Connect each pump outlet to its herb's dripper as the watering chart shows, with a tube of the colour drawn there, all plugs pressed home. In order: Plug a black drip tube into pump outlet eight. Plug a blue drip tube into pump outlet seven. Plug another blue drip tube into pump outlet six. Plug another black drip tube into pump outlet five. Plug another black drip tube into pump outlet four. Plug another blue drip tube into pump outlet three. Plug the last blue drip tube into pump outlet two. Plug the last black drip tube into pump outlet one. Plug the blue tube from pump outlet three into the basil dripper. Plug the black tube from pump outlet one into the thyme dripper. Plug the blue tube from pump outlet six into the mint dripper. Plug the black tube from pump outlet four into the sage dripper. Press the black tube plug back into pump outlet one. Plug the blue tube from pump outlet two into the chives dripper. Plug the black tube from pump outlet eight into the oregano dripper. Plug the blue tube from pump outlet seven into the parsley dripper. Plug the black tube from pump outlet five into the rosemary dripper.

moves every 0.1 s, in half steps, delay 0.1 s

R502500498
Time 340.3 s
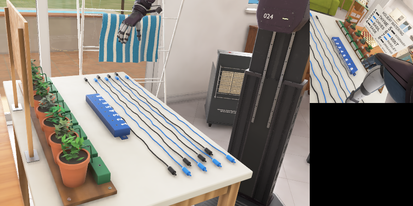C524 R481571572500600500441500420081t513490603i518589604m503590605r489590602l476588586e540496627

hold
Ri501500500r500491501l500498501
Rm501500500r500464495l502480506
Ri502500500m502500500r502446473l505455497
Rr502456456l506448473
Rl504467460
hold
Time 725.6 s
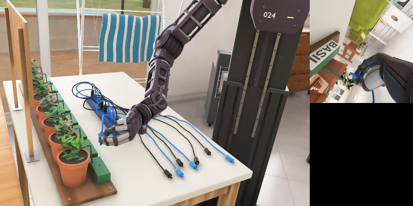C524 R475605419407516466534497406007t511530603i521549604m506550605r492537547l482535542e518561512

R500506498t504527487i497491497m498485492
Rt503519492i499492497m503489494
Rt503521491i499490496m505489494
Rt501520491i499490496
hold
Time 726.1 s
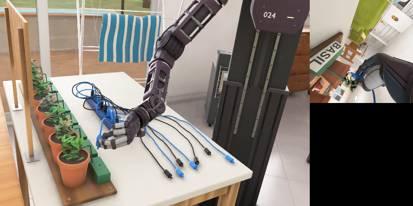C524 R475606419407516466534497406008t512530604i519550605m506550604r492537547l482535542e518561511

Ri499492497
hold
Rt502522491i498491497
hold
R504508500504500494500
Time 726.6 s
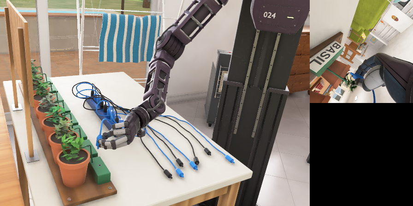C524 R475606419407516466534497406008t512530604i520550605m506550605r492537547l482535542e518561511

R506520500508500484500
R506532500508500484500t502521491i499492497
R502538500
R502538498t502519492i499493497m498489494
R502534500
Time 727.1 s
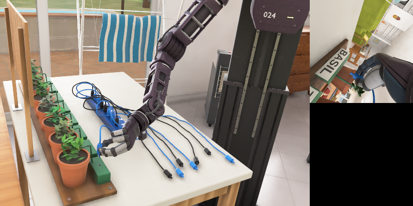C524 R475614419409525467533499406008t512530604i520550605m506550605r492537547l482535542e520562508

R502524500
R502514500t503520491i498492497m499488494
R502506500t503522490i498491497
Rt503523489m499487493
Ri498490496
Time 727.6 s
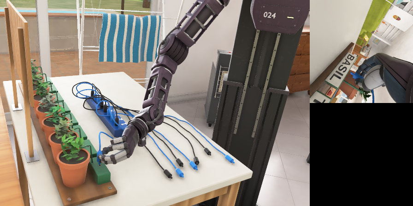C524 R475617419409525467533498406008t512530603i520550605m505550604r492537547l482535542e521562505

Ri498489496
Rt503523489m500486493
R502500500504500500500t503525488i499487495m500485492
R502500502514500498500
R504502500520498498500t503526487
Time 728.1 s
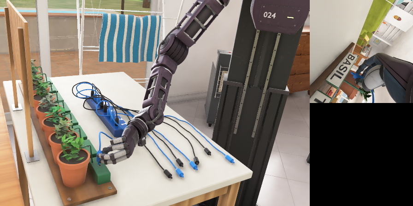C524 R475618419409526468533500406000t513535602i519547604m500547603r492537547l482535542e521562505

R506502500514498498500t503516491i498490496m502495498
R504504500506498500500t503512493m501498500
R502504500t500483508i500505502m501512507r500498506l500498506
R502504500i500505503m501511507
hold
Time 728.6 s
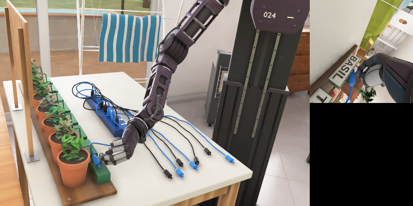C524 R476619419410530469535508407000t513545599i520546604m504540601r492535550l482533545e521562506

Rm501506503
Rr500500502l501500501
Rl501500501
Rt500499500l500500502
R508496504t500493500i500506500m500506500r500500501l500500501
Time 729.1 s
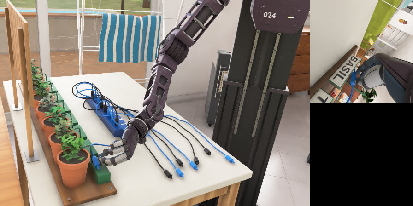C524 R476619419410530469535508406006t513530605i520549606m505549606r492535554l482533549e521562506

R520492512
R532482522r500499501
R540468532
R540452536
R530440536
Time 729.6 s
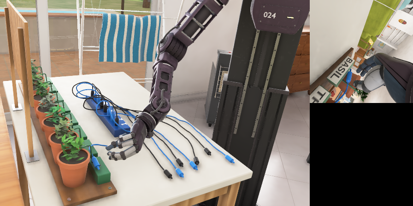C524 R483613425410530469535508406018t513524605i520555606m505555606r492534555l482533550e520562517

R522436532
R514442526
R510460518
R506480508
hold
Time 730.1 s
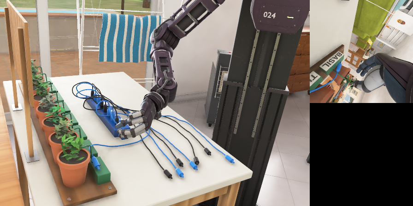C524 R486602431410530469535508407019t513524605i520555606m505555606r492534555l482533550e514556526

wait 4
R502498498
hold
hold
hold
R500498500
hold
Re488500500
R502498500e484506502
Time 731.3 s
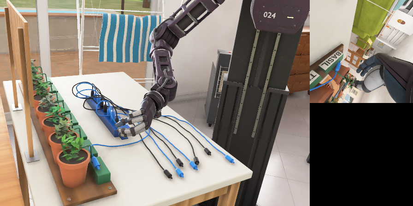C524 R486601431410530469535508406019t513524605i520555606m505555606r492534555l482533550e514556526

Re482510504
Re484512504
Re482514504
Re480516504
Re478518504
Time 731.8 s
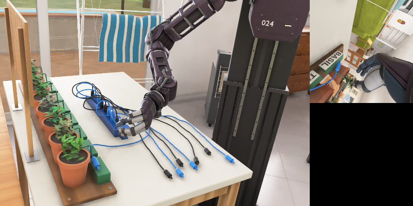C524 R486601431410530469535508406019t513524605i520555606m505555606r492534555l482533550e510559527

Re478520504
Re478520504
Re480520502
Re480518502
Re480518502
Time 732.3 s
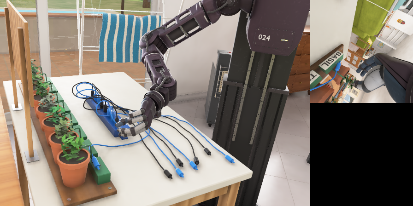C524 R486601431410530469535508406019t513524605i520555606m505555606r492534555l482533550e505564528

Re482516500
Re484516500
Re486514500
Re488512500
R502500500e490508500
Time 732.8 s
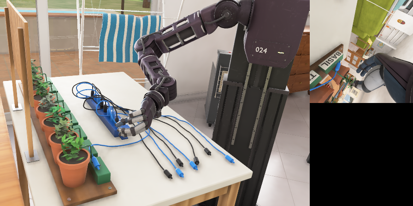C524 R486601431410530469535508406019t513524605i520555606m505555606r492534555l482533550e500569528

Re494508500
R502502498
hold
hold
hold
R484502498
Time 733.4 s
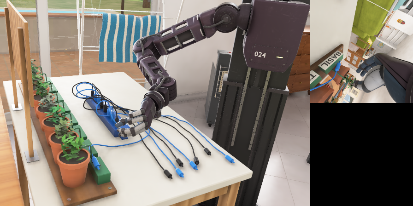C524 R486601431410530469535508406019t513524605i520555606m505555606r492534555l482533550e499570528

R466504494500500498500
R458504492498500490500
R464502492496498482500
R474498492496498472500
R482496492496498464500
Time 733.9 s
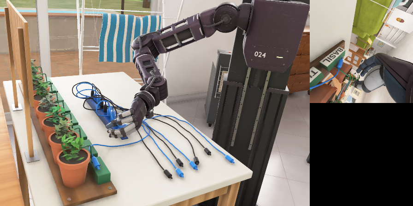C524 R479602429412535468535505407019t513524605i520555606m505555606r492534555l482533550e497567528

R486494492496498460500
R490496490498498458500
R490496490500498458500
R490496492502498460500
R490496496502498460500
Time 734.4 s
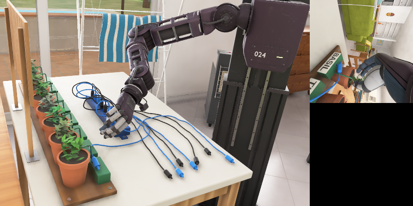C524 R475603427431564466536489407019t513524605i520555606m505555606r492534555l482533550e492556527

R490496496504498460500
R490498498506500460500
R490498498508500462500
R492498500508502466500
R492496502508502468500
